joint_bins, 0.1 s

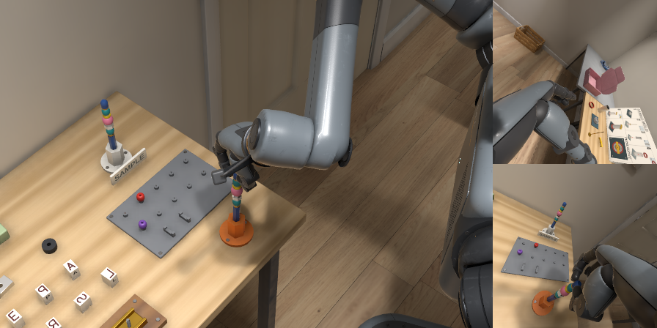R joints 113 37 -95 121 89 -96 151, 465 16 153, 0 0 -100, 67 -74 0, 0, tips 14 34 107, 25 56 109, 6 45 63, -13 42 57. L joints -33 28 98 137 -97 88 -85, 246 505 342, 95 -18 -27, -7 -92 39, 96, tips 17 13 122, 29 -106 123, 6 -107 125, -18 -107 121. Torso joints 531. Base. Camera 227 724 1099, 19 -60 -77, -95 -30 0

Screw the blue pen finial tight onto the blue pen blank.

141 117 118 111 158 131 149 0 129 129 128 128 127 128 128 128 128 128 129 127 128 128 128 128 128 128 128 255 128 128 128 128 128 128 128 128 128 128 128 128 128 128 128 128
